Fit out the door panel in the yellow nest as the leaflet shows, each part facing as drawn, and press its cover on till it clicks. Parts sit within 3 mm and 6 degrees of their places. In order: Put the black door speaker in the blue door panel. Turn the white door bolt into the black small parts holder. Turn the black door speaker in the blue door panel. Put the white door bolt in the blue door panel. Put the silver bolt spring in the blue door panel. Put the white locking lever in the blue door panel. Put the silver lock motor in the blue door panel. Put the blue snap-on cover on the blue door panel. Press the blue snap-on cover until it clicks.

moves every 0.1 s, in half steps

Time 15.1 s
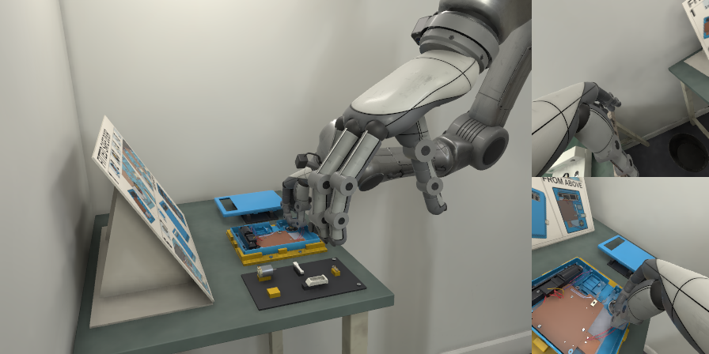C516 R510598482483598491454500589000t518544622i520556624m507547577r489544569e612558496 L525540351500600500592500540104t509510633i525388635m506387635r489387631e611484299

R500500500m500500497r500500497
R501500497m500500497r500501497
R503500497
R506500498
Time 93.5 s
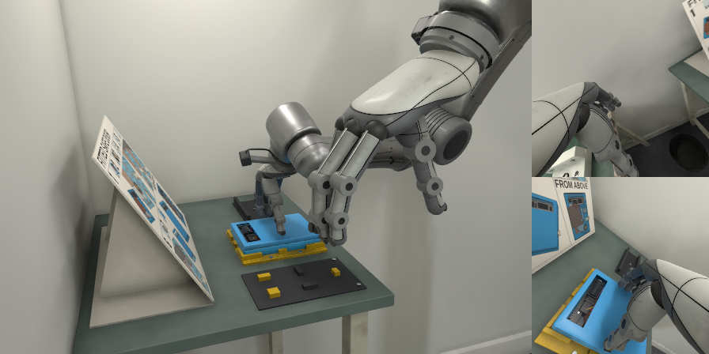C516 R498589471500600500473500596087t510499635i525601636m506602635r489604631e586550481 L525540351500600500592500540104t509510633i525388635m506387635r489387631e611484299

R503506501t500501500i500499500m500499500
R503510501t500505500i500497500m500499500
R502510499t500512501i499493501m500497501
R502510499t500499499i500502500m500501500
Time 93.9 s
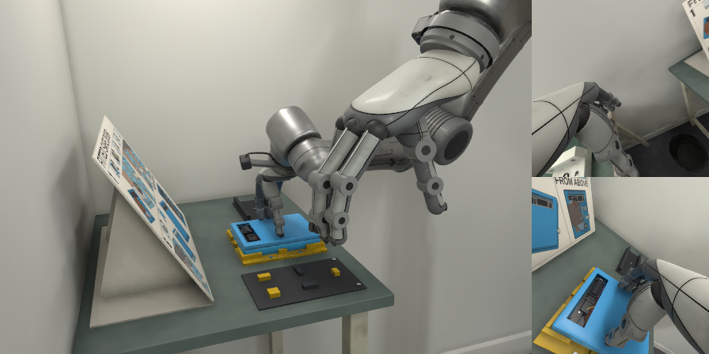C516 R498591471500600500473500596080t511504635i524598636m506602635r489604631e586550481 L525540351500600500592500540104t509510633i525388635m506387635r489387631e611484299

R502516499
R502520499t499493498i500506499m500502500
R502524499t499493499i500504499
R504526499t499493499i500502499
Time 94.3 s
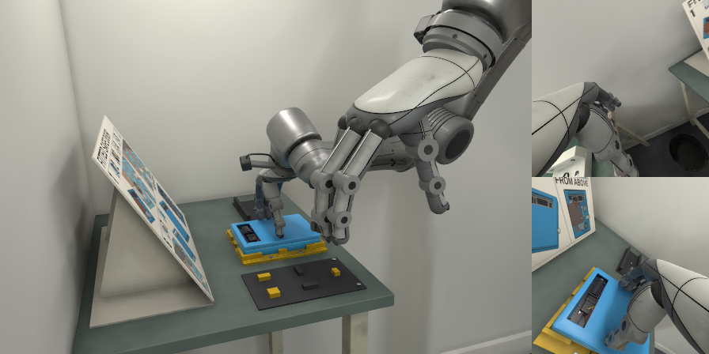C516 R498592471499600500473500596084t511502634i525604635m506601634r489604631e586550481 L525540350500600500592500540104t509510633i525388635m506387635r489387631e611484299

R504526499t499492500i501500500m501503502
Rt499492499i500499500
Rt499491499m501504502
Rm501505502
Rt499490498
Rm501506502
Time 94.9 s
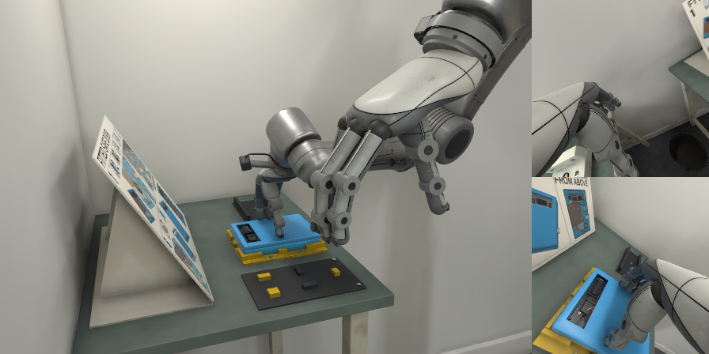C516 R498592471499600500474500596085t511501634i525603635m506601634r489604631e585550481 L525540350500600500592500540104t509510633i525388635m506387635r489387631e611485299

R504524499t498490498
R504514499m502506503
R504498500t498490498i500499500m501503502
R503476503496498500500t499499500i500496501m501498501
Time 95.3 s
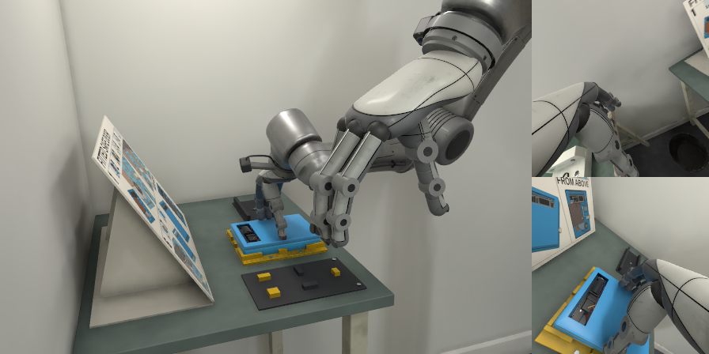C516 R498591470500600502474498596097t509491632i525603635m507605636r489604631e586550480 L525540350500600500592500540104t509510633i525388635m506387635r489387631e611485299

R502456506496492500500t499500501i500497501m500499500r500501500
R502440506498486501500t500502501i500504500m500503499r500505500
R502442506500478500500t500498500i500512499m500510499r500510499e493492531
R502450506500470500500i500514498m500511498r500510499e496492540
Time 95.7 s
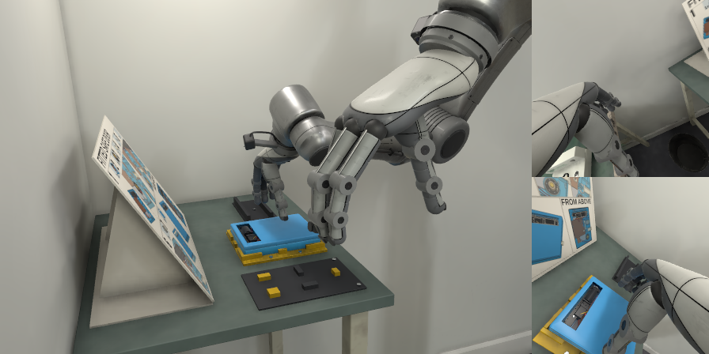C516 R498581472500600500464500593101t509490633i525606636m507608635r489609631e585550485 L525540351500600500592500540104t509510633i525388635m506387635r489387631e611484299

R500462506500466500500
R498478507500466500500
R500490506500472500500
R502496506497482499500
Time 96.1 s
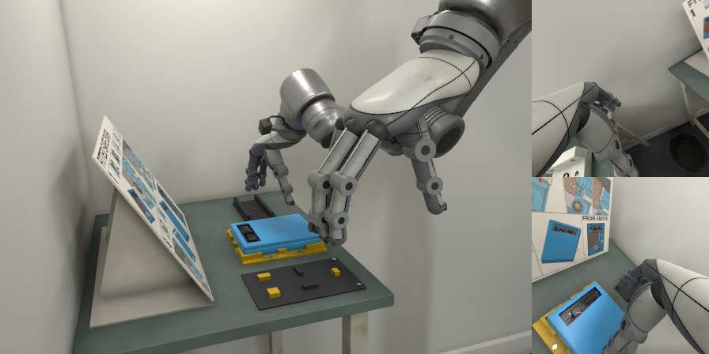C516 R497576473500600501442499582104t509488632i525615634m507615634r489615630e587549494 L525540351500600500592500540104t509510633i525388635m506387635r489387631e611484299

R503498501498492501500
hold
R502498499500500500500
hold
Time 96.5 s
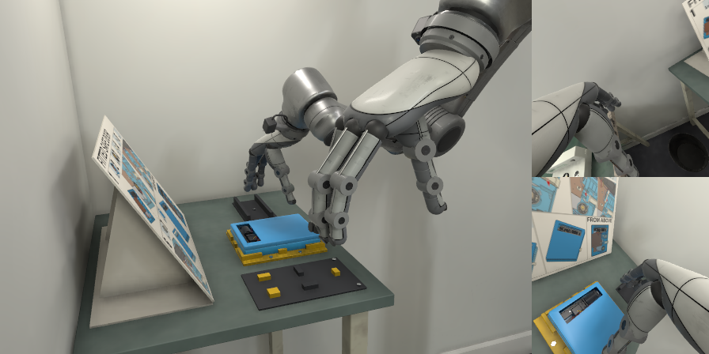C516 R497576473500600500439500580104t509488632i525615634m507615634r489615630e588549495 L525540351500600500592500540104t509510633i525388635m506387635r489387631e611484299

hold
hold
hold
hold
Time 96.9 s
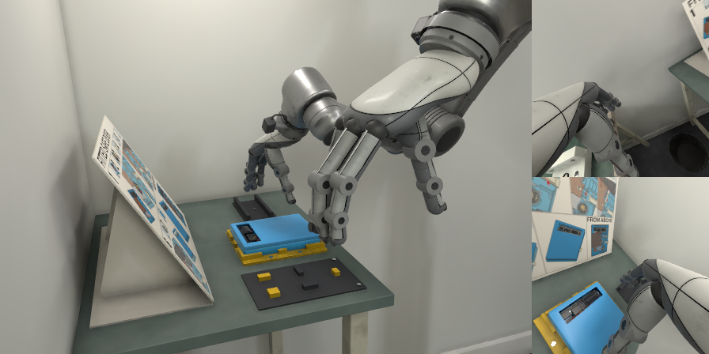C516 R497576473500600500439500580104t509488632i525615634m507615634r489615630e588549495 L525540351500600500592500540104t509510633i525388635m506387635r489387631e611484299

hold
hold
hold
hold
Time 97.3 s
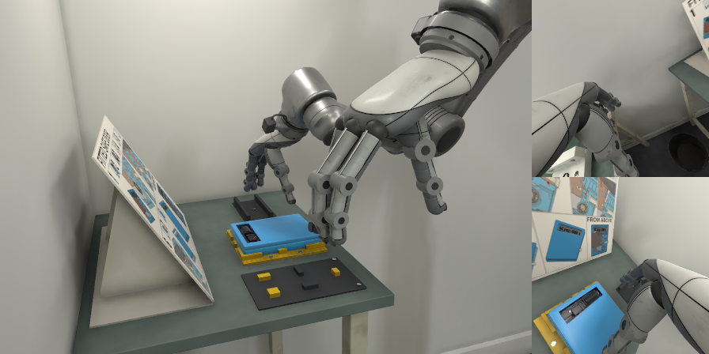C516 R497576473500600500440500580104t509488632i525615634m507615634r489615630e588549495 L525540351500600500592500540104t509510633i525388635m506387635r489387631e611484299

done
